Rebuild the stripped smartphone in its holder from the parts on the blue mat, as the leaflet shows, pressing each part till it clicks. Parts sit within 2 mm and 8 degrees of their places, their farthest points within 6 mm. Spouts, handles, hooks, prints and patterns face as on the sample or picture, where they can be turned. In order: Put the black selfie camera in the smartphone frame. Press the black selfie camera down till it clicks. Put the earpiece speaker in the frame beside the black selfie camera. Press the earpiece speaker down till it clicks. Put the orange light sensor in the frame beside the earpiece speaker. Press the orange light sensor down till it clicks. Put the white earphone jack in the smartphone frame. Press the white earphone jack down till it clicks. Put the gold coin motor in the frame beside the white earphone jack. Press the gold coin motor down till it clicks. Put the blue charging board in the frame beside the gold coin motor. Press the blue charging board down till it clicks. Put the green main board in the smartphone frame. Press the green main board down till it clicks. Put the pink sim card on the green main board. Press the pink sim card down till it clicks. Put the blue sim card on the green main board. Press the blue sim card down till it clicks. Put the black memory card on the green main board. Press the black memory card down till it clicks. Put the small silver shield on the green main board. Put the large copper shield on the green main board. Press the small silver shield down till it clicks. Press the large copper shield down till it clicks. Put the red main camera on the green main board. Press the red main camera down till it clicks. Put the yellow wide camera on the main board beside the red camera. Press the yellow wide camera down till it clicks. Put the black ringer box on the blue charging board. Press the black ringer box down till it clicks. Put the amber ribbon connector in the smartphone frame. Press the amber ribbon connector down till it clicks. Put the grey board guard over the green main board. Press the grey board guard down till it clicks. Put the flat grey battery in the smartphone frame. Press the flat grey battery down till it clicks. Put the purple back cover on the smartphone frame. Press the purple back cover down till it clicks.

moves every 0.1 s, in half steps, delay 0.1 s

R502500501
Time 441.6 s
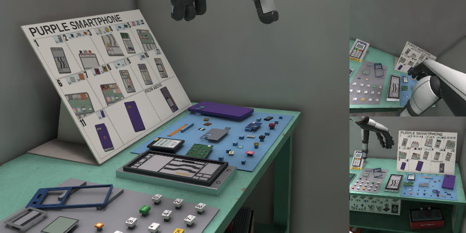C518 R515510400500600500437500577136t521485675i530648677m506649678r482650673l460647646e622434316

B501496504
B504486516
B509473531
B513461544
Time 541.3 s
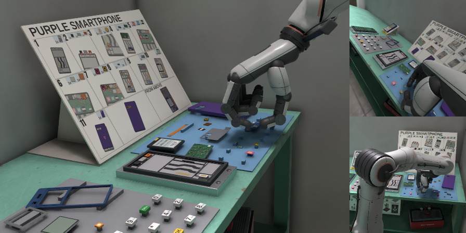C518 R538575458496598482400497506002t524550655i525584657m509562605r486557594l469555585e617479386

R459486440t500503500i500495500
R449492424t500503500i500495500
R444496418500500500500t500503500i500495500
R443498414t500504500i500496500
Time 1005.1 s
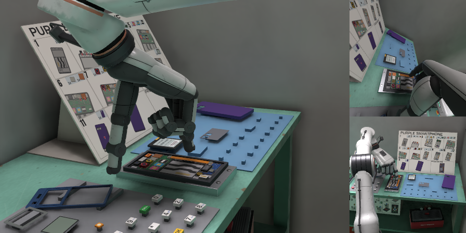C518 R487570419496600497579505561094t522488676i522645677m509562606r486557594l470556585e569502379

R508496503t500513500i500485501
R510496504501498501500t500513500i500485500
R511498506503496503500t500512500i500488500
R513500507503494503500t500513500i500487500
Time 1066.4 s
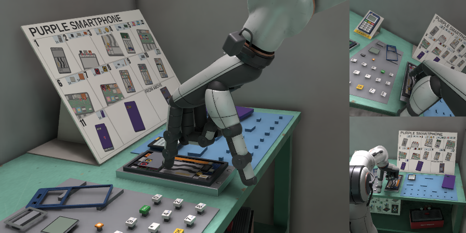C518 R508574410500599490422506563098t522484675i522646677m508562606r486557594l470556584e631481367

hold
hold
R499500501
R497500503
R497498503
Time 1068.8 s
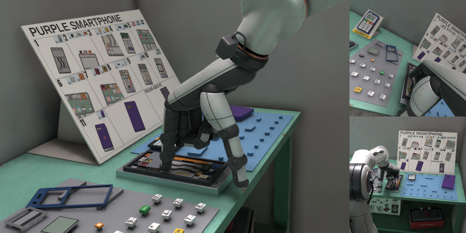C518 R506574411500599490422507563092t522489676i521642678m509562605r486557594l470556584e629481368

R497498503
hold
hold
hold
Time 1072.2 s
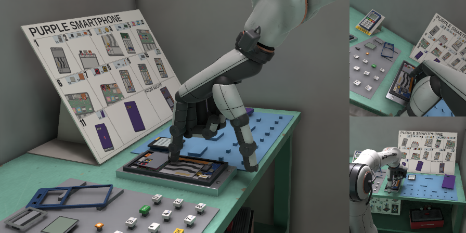C518 R511574423501599490415506552092t522489676i521642678m509562605r486557594l470556584e628481368

hold
hold
hold
R500500500
hold
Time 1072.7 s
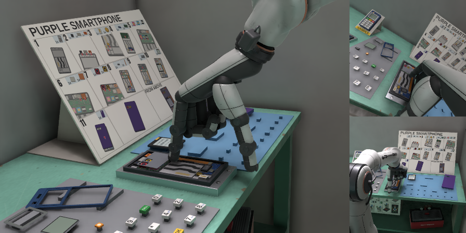C518 R511574423501599490415506552092t522489676i521642678m509562605r486557594l470556584e628481368

hold
R503500500
hold
hold
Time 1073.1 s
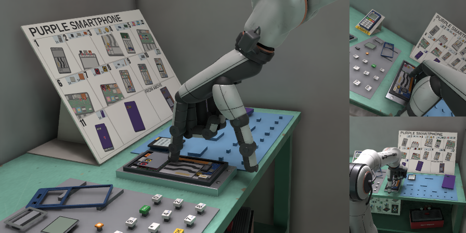C518 R511575423501599490415506552092t522489676i521642678m509562605r486557594l470556584e628481368

R503496500
R506492497
R506486497
R504480499
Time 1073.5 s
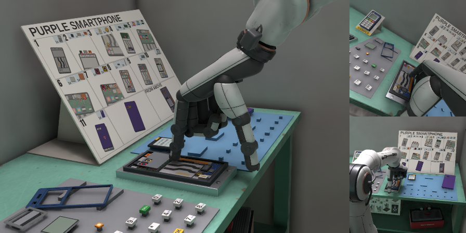C518 R512573422501599490415506552092t522489676i521642678m509562605r486557594l470556584e629481367

R500478500
R499478501
R499486501
hold
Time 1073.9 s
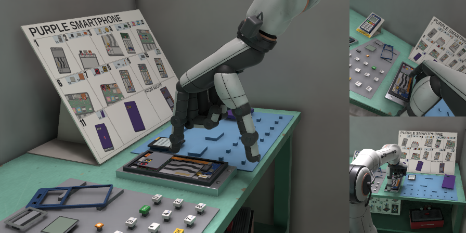C518 R512569423501599490415506552092t522489676i521642678m509562605r486557594l470556584e630481367

hold
R500496503t500506501i500499500
R498494504t500512501i500494500
R494496506t500514501i500491500
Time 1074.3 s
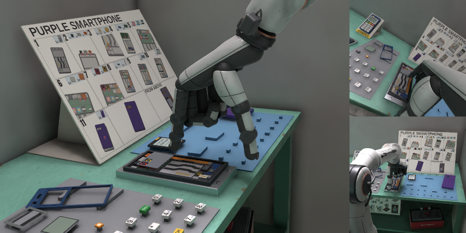C518 R511568423501599490415506552084t522494677i521637680m509562605r486557594l470556584e630481367

R491498505500500503500t499512500i500494498
R489500505t499511500
R487500507500502503500t500510500i500496499
R487500507t500511500i500491500
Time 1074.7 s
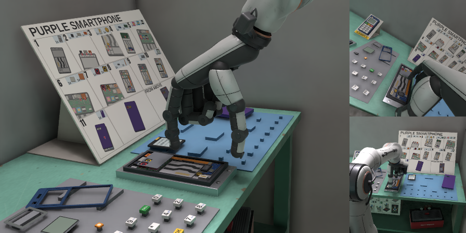C518 R509569424500599489415505553067t521508677i521630678m509562605r486557594l470556584e628481368

R487500507500500503500t500509500i500487500
R487500507498500504500t500508498i500489500
R487500507t500508493i500488494
R489500505t500509486i500488487
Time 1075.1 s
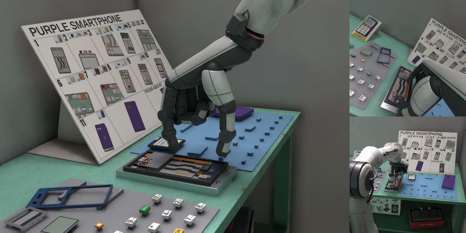C518 R506569426498599489415504553048t521519676i521617678m509562605r486557594l470556584e626481369

R489500505500502503500t500507486i501488481
R487500507t500503493i502489485
R487500507498500504500t502506490i502490491
R487498507t503510492i502490497
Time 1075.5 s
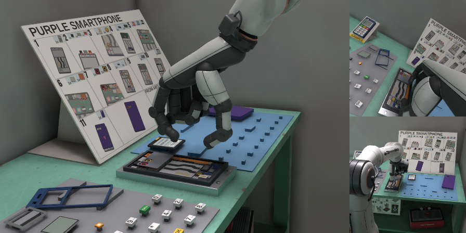C518 R503569427496599488416503554031t522528662i523600658m509562605r486557594l470556584e623481371

R489498505t502512493i501490499
R489498505500502503500i502488500
R489500505t500505500i500495500
R487498507500500503500t500504500i500495500
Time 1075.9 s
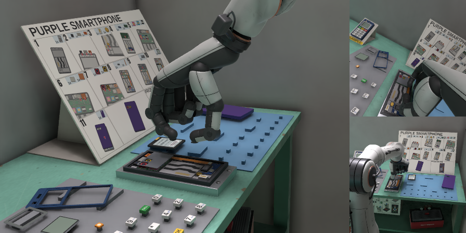C518 R499569428494599488416502554012t524541654i525586657m509562605r486557594l470556584e620481372

R487498507498500504500t500508500i500498500
R487498507t500499499i500497499r500500499
R489500505500502503500t501506497i502490496m500500497r500500497l500500498
R489500505500502503500t500502500i500499500m500501500r500500499l500500501
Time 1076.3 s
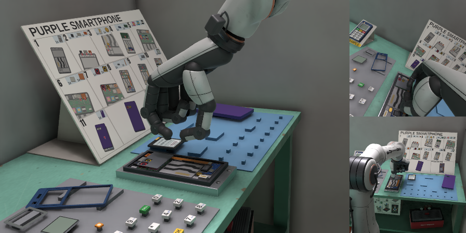C518 R496569430493599487416501554007t524545654i525584656m509561605r486557594l470556584e619481373

R489500505t500504501m500500501r500500501l500500501
R487500507500500503500t500499501i499503501
R487500507498500504500t501506498i501493497m500500498r500500498l500500498
R488500508t500502500i500501500m500501500r500501500l501500500
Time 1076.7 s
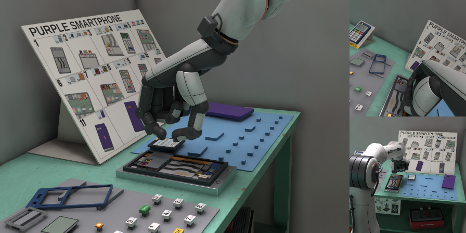C518 R493569431491599487416500555003t524548654i526583656m509562605r486557594l470556585e616482375

R490500507500502503500m500500501r500500501
R489500505500502503500t499499502r500500501
R489500505
R489502505500500503500
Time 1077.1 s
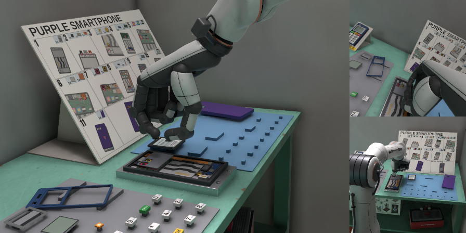C518 R490570433489598486417499555001t524550655i526583656m509562606r486557594l470556585e613482377

R489504505
R491506505499500501500
R494506503
hold
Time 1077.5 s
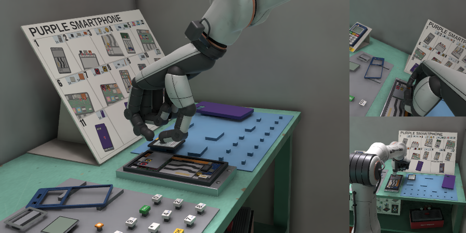C518 R488571434489598485417499555001t524550655i526584656m509562606r486557594l470556585e611483378

hold
hold
hold
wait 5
R501508501t500506500i500496501
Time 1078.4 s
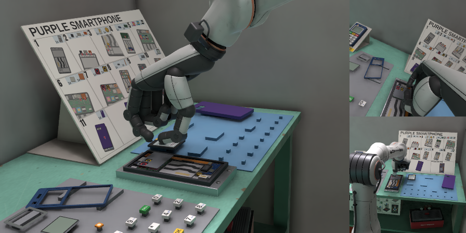C518 R488571434488598485417498555001t524550655i526584656m509562606r486557594l470556585e611483378

R501518501
R501526501i500495500
R501526501t500504500i500494500
R503524500t500503500i501494500
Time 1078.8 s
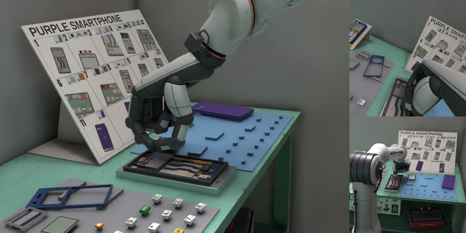C518 R487576434488598485417498555000t524556655i526580657m509561605r486557594l470556585e610483379

R503518500t500503500
R503514500t501505497i501494496m500501499r500500499l500500499
R501512501t501508496i501492495m500499495r500500496l501500496
R500510500t500503498i500496498r500500496
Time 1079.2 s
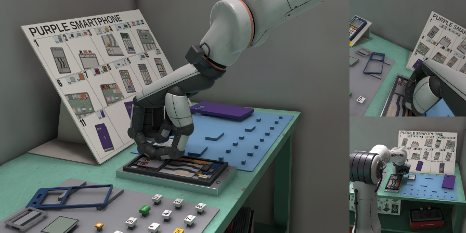C518 R488580434488598485417498555000t524558654i526575657m509562605r486557593l470556584e609483379

R501516499t501509496i502491496m500500495r500500496l501501496
R503530497t502517491i503484490m500500495r500500496l500500496
R504540499t503522488i504480487r500500496l500501496
R503542497t503521489i503480488m500500496r500501496l500501497
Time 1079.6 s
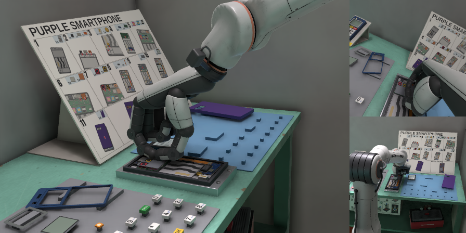C518 R487581435487598486417496556000t525560652i528574654m509561597r486557587l470556578e608483380

Rm500500496r500501496l501501497
Ri503481490m500500496r500501496l500501497
Rm500500496r499501496l500501497
Rm500501497
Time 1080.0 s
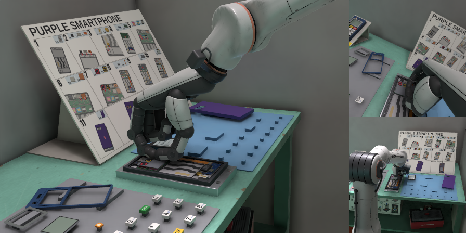C518 R487581434487598486417496555000t524560651i527574654m509561592r486558582l470558574e608483380

R504530496r499502498l500501498
R504520496m500502498l500501499
R503502497m500502498r500502499l500501499
R503482497r500502499
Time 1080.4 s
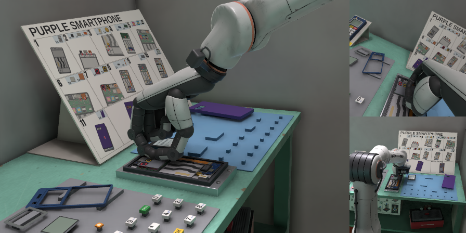C518 R487581434488598486417497555000t524560652i527574655m509563590r486559580l469559573e609483380

R501468499
R500460500
R503472500
R503482500
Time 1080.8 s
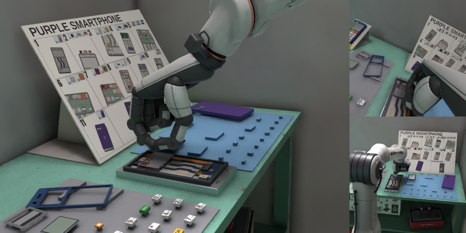C518 R488574434488598486417498555000t524560653i527574656m509564589r486561579l469559572e610483378

hold
hold
Rt503517490i504483489m500501498r499501498l500501499
Rt503513493i503487492m500501496r500501497l500501497
Rt502508496i502492495r500501497
